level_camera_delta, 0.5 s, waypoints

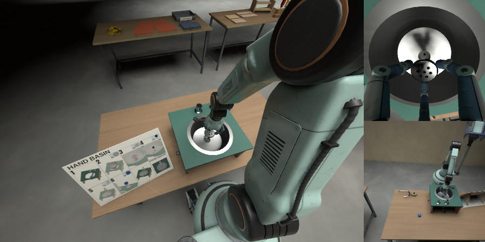R 156 600 333, 0 100 -1, 57 1 82, 54, tips 0 -35 146, 30 17 146, -31 18 146. Base. Camera 784, 0 83 56, 100 0 0

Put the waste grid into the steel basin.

R499517500500500500486t500504499i494497498m506497498 B500500500
